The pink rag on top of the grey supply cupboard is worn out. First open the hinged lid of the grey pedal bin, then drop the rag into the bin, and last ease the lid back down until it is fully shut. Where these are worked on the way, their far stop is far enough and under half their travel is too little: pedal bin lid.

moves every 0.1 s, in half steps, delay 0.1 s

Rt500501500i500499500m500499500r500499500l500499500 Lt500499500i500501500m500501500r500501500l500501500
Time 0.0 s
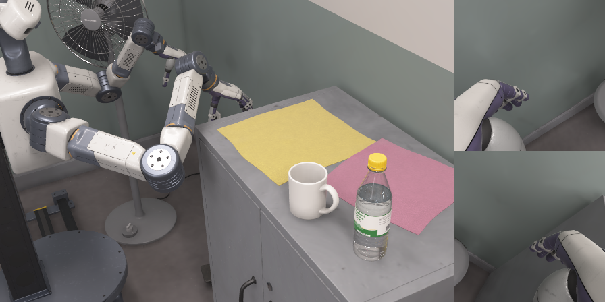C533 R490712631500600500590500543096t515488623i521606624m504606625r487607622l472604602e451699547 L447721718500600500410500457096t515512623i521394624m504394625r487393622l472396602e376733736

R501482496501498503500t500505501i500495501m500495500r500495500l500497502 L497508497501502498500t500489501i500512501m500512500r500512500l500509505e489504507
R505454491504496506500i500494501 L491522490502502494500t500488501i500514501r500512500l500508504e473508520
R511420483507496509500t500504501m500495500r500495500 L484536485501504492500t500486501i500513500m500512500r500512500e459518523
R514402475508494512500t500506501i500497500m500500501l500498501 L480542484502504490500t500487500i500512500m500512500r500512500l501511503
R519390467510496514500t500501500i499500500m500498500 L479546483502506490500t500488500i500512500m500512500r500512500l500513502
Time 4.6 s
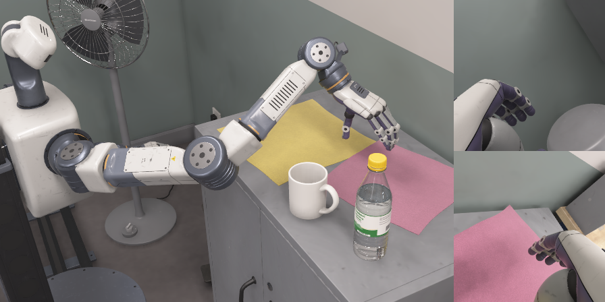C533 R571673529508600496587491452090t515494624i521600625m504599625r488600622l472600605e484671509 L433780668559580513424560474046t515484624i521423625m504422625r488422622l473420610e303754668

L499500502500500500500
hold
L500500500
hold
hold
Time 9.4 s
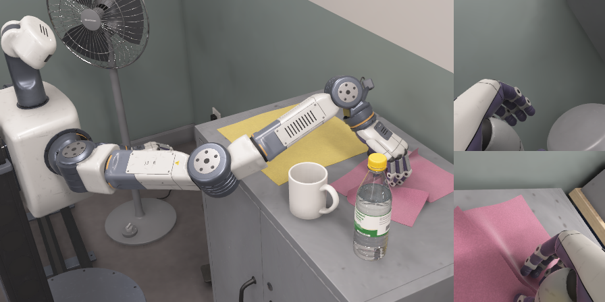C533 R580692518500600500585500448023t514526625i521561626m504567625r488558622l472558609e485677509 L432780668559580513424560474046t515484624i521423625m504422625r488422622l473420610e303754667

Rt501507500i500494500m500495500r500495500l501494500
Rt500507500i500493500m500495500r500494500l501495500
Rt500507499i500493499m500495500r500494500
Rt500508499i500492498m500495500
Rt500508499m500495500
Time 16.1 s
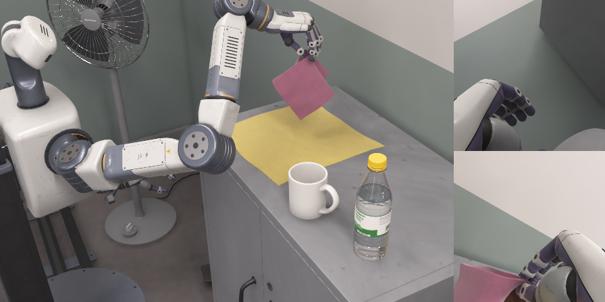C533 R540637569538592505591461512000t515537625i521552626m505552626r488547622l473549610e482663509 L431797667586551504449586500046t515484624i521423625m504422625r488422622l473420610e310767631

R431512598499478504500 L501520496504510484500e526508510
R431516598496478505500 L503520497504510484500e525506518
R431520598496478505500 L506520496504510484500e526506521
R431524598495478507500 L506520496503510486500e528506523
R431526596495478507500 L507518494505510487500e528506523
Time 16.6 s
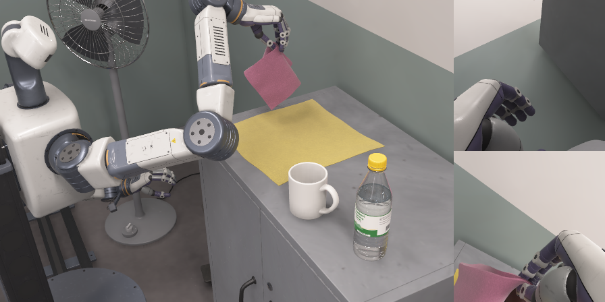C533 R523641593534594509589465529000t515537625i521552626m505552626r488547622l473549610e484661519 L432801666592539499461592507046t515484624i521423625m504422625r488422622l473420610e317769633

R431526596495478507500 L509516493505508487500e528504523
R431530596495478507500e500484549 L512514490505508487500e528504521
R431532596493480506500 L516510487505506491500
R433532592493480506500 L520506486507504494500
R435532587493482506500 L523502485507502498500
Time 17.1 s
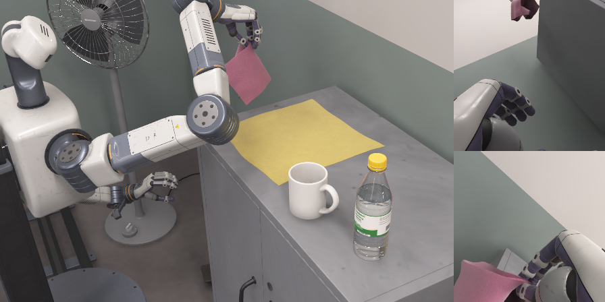C533 R506648615528596509584471546000t516537625i521552626m505552626r488547622l473549610e485658532 L435804664595531494470595513046t515484624i521423625m504422625r488422622l473420610e323770638

R442532581495482507500 L519500488506498502500e506500502
R452528565495486507500 L514498490505496504500e494498504
R461520552496488505500 L509498493503496503500e491498507
R479512528 L504500495503498503500
hold
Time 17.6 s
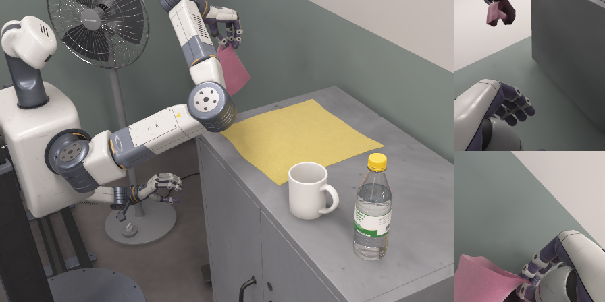C533 R493654631523597508579477557000t516537625i521552626m505552626r488547622l473549610e484657545 L439804662595532497469594516046t515484624i521423625m504422625r488422622l473420610e325771639

hold
hold
R500500500
B500501499
B502508492
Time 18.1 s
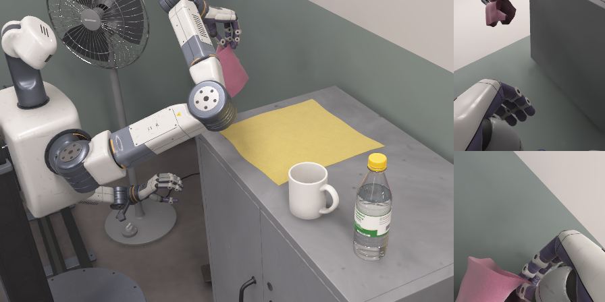C533 R493655632522597508579477557000t516537625i521552626m505552626r488547622l473549610e484657546 L439804661594533497468593517046t515484624i521423625m504422625r488422622l473420610e324771639

B504519481
L501500503 B505532467
B506544455
B507554445
B505562438
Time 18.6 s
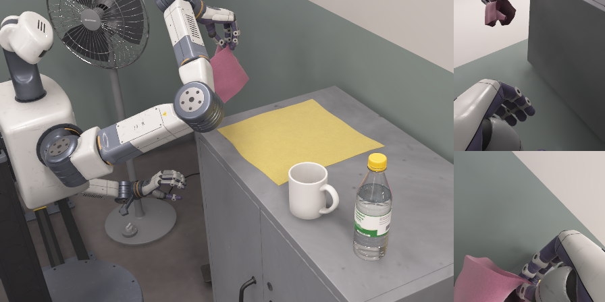C533 R492655630523597506584477549000t516537625i521552626m505552626r488547622l473549610e477657546 L442804666594533488470593520046t515484624i521423625m504422625r488422622l473420610e325771652

B503565434
B500567432
B497566433
Rt504533484 B494561437
B492553445
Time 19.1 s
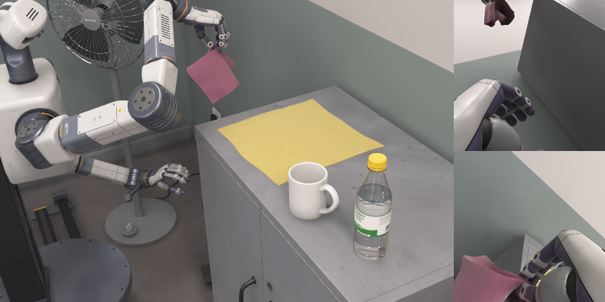C533 R484655627524597500593477528000t515537625i521552626m505552626r488547622l473549610e451657549 L444804673588533466476593526046t515484624i521423625m504422625r488422622l473420610e328771687

B492542456
B493530468
B495517481
hold
hold
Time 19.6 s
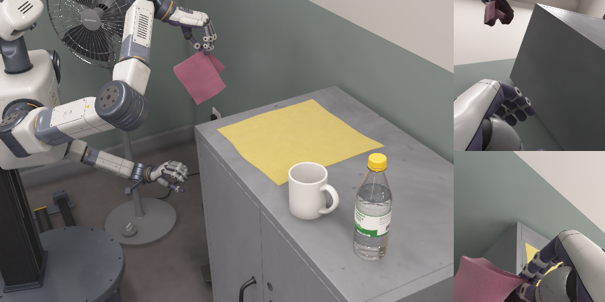C533 R477655625524597497596477516000t515537625i521552626m505552626r488547622l473549610e431657552 L442804675583533455479593529046t515484624i521423625m504422625r488422622l473420610e330771706

hold
hold
hold
hold
R500500500
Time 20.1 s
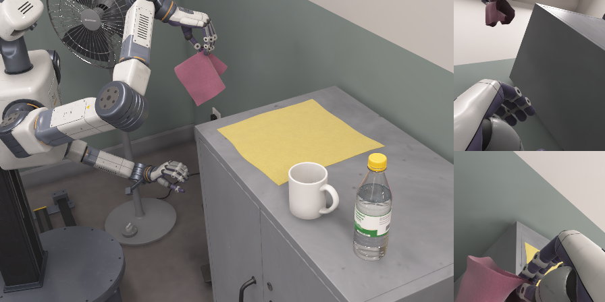C533 R477655625524597497596477516000t515537625i521552626m505552626r488547622l473549610e432657552 L442804675583533456479593529046t515484624i521423625m504422625r488422622l473420610e330771706

hold
hold
R500500500
hold
R500504500 L500504500
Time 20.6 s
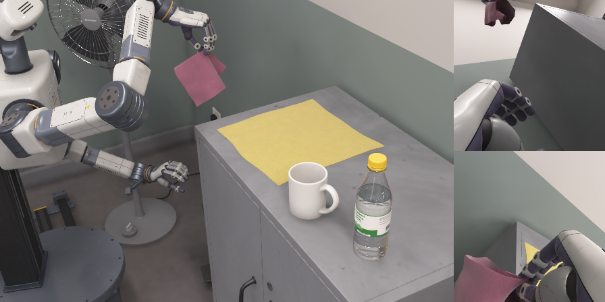C533 R477655625524597497596477516000t515537625i521552626m505552626r488547622l473549610e431657552 L442804675583533456479593529046t515484624i521423625m504422625r488422622l473420610e330771706

R500514500e500514500 L500514500e500514500
R500532500e500532500 L500532500e500532500
R503550499e500548500 L500548500e500546500
R502560501e501554496 L500560500e505550498
R500556500e501552496 L500556500e505548498
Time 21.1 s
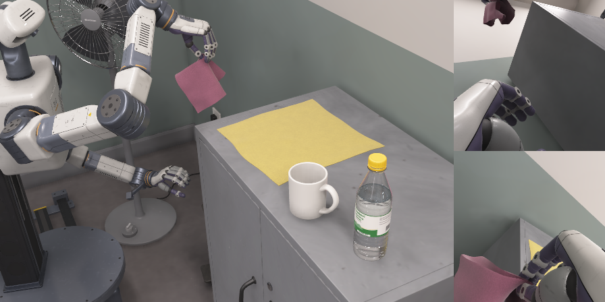C533 R477662625524597497596477516000t515537625i521552626m505552626r488547622l473549610e432662552 L442811675583533456479593529046t515484624i521423625m504422625r488422622l473420610e330775706

R498548499e500548500 L500548500e503546499
R498544499e500546500 L500544500e500546500
R500542500e500544500 L500544500e500546500
R500540500e499542502 L500542500e497546501
R500528500e499534504 L502526501e492540503
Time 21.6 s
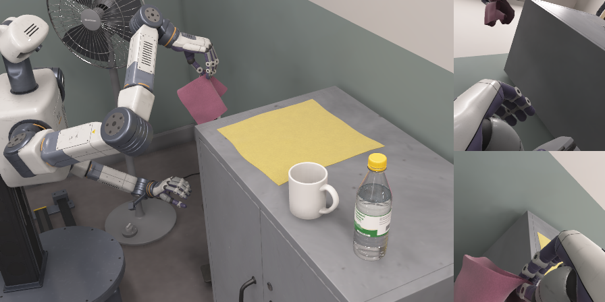C533 R477673625524597497596477516000t515537625i521552626m505552626r488547622l473549610e432674551 L442823675583533456479593529046t515484624i521423625m504422625r488422622l473420610e331787706

R500512500
L500502500
hold
hold
hold
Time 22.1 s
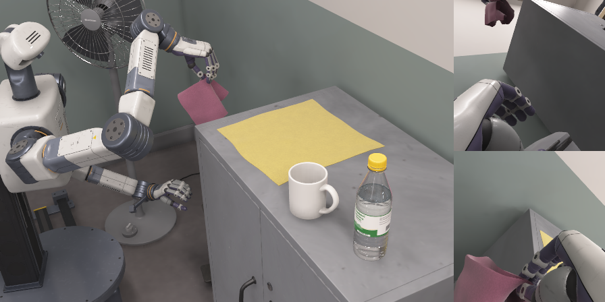C533 R477676625524597497596477516000t515537625i521552626m505552626r488547622l473549610e431678552 L442825675583533456479593529046t515484624i521423625m504422625r488422622l473420610e330792706

hold
hold
hold
hold
hold
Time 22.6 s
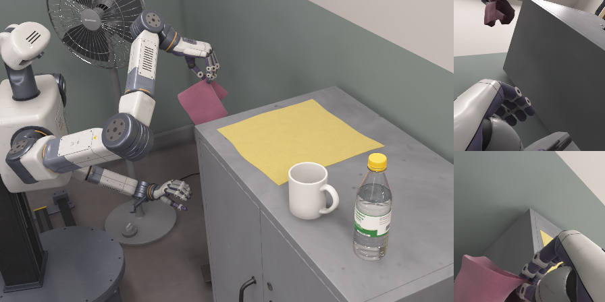C533 R477676625524597497596477516000t515537625i521552626m505552626r488547622l473549610e431678552 L442825675583533456479593529046t515484624i521423625m504422625r488422622l473420610e330792706

hold
hold
hold
L517508496
L535514492499500497500
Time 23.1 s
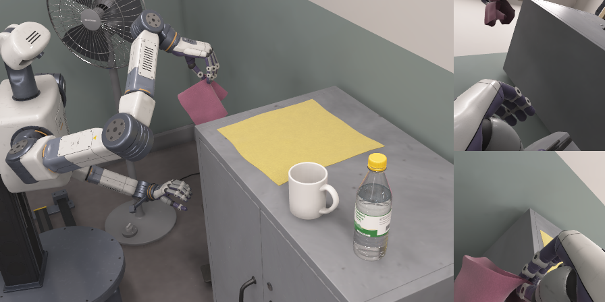C533 R477676625524597497596477516000t515537625i521552626m505552626r488547622l473549610e431678552 L443825675583533456479593529046t515484624i521423625m504422625r488422622l473420610e330792706

L553518490497500497500
R500500500 L559520492497498497500
L558516494497500497500
L552510494
L542504497498500499500
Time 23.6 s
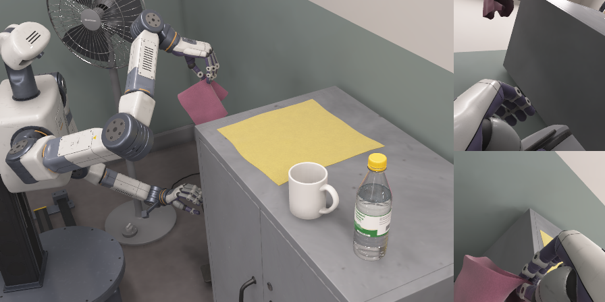C533 R477676624524597497596477516000t515537625i521552626m505552626r488547622l473549610e431678552 L455829674584529455482595527046t515484624i521423625m504422625r488422622l473420610e344793703

L533502498
L519502501
hold
L500502500500500500500
hold
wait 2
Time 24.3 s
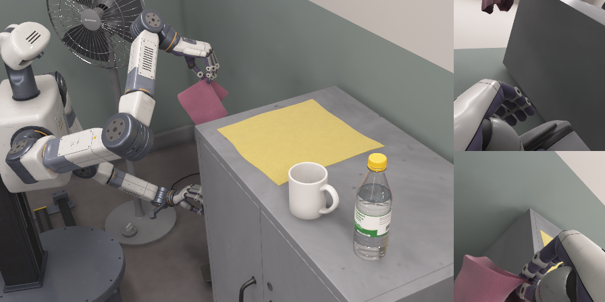C533 R477676625524597497596477516000t515537625i521552626m505552626r488547622l473549610e431678552 L460830673585529455482595526046t515484624i521423625m504422625r488422622l473420610e352792702

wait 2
L502482501497502503500t500489500i500510500m500511500r500511500l500509500
R499504502 L503462503493504508500t500488500i500511500m500512500r500512500l500510500
R496524511500496500500 L507438505489508513500t500492500i500508500m500508500r500508500l500506500
R491548522500490500500 L512422507485508516500t500495498i500500499m500498499l500503500
R490574532501486498500 L524404509481510521500t501485495i500504498m500499498
R490588539503484499500 L534394513478510524500t502475492i500510497m500503498
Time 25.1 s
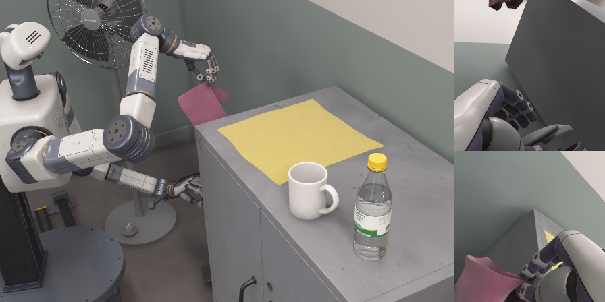C533 R477680627524597498596477519000t515537625i521552626m505552626r488547622l473549610e432681551 L462820674580532450476595521028t515475624i521433625m504432625r488433622l473429610e347792707

R489600545503482499500 L547390516476510523500t503475491i499511497m500505498
R492608550503482499500 L558396518474508522500t502480492i499511497m500508498r500503500l500504500
R495612552501482498500 L569404520474506524500t501490496i500508498m500506499r500506500l500506500
R499614553503482499500 L578410521471504525500t500496500i500507499m500503501
R504612553502480501500 L583418523471502525500t499498501m500501502r500505500l500504499
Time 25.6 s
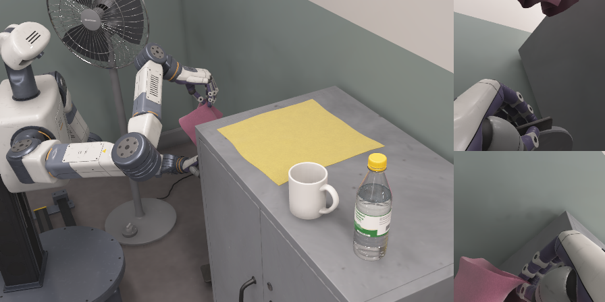C533 R474703637525597502592475532000t515537625i521552626m505552626r488547622l473549610e435693550 L473796677570535437459591505002t517456618i520439623m504439622r488436622l472434610e352787721

R505614553502482501500 L590426523471500525500t498501501i500506499l500503499
R510614553503482499500 L595436525471498525500t497502501i500504499r500504500l500504500
R512614554503484499500 L600444525470496527500t497503501i500502500r500502499
R514612552503484499500e507570522 L601456526470494527500t496504502i500501500
R516612553503484499500 L605466527470492527500t495506502i500501500m500499500
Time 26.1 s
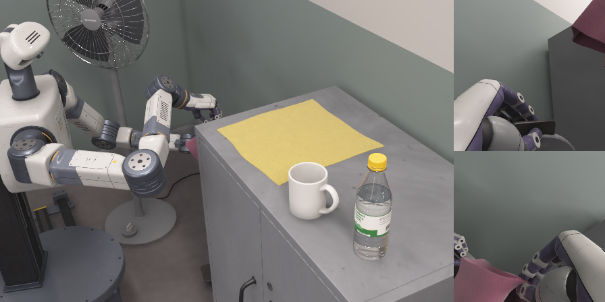C533 R476730650525597507586474544000t515538625i521552626m505552626r488547622l473549610e438708554 L493778682562532428441579484004t519459621i521440624m504440624r487441622l472440609e371778728

R519614550503484499500 L603476526471490525500t497506502i500500501m500499501l500501500
R522614549503484499500 L602484524473488526500t497506502r500499500
R523614547504486500500 L588494521478488524500
R525612548504486500500 L575500516482490519500l500499500
R526614544503488499500 L556502511486492514500l500502499
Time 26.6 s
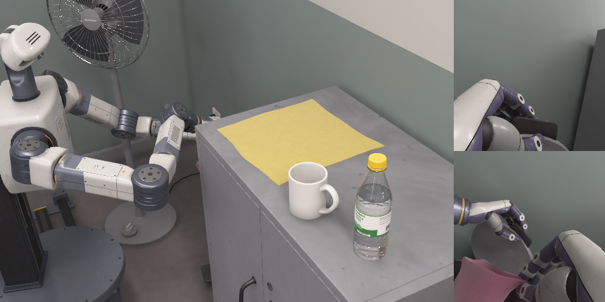C533 R480757663524596512579473555000t515538625i521552626m505552626r488547622l473549610e438723560 L517771689562527426429560463012t517466624i521439626m504439625r487440621l473440610e390767726

R527614542503488497500 L540502507489494511500t498500500l499502499
R528616539503488497500 L520502503l499501500
R529616537504488500500 L508504501
R530616533504490500500 L503504499499498502500t499500500
R529616530503490499500 Li500500499l500502499
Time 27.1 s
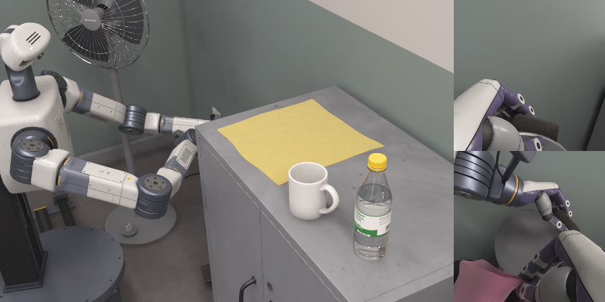C533 R485784673523596517573472562000t515538625i521552626m505552626r488547622l473549610e437737569 L525771691562526426426551456014t516468624i521439626m504439625r487440621l473438610e398762723

R529616524503490497500
R527610519503492499500 L498502499
R524600511503494499500 Ll500501500
R520586510503496499500
R516568504503496499500
